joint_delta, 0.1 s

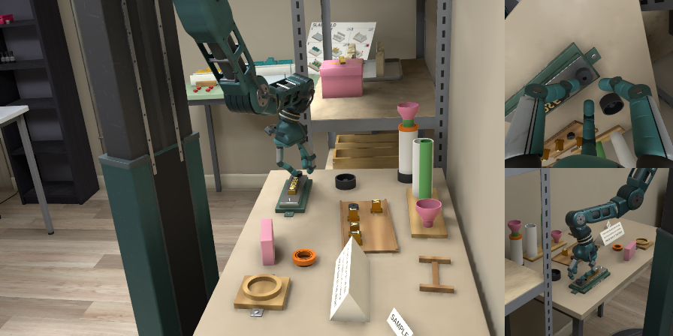R joints -95 22 65 18 -105 48, 41 411 60, 17 19 -97, 64 72 26, 34, tips 0 -25 152, 22 13 152, -22 13 152. Torso joints 816. Base. Camera 850 -805 647, -59 72 -36, 79 60 -10

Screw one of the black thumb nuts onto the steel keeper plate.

R493526452527505504496t500502500i496498499m504498499 B500500500
